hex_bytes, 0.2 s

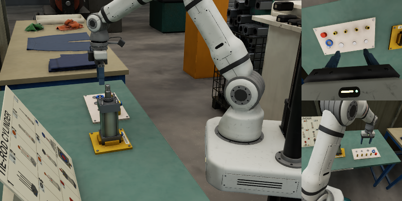R -196 433 1255, -1 100 -1, 24 -1 -97, 71. Base. Camera 573, 0 39 92, 100 -1 0

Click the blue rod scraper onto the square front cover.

8085F69477FB80D8145B0800800800
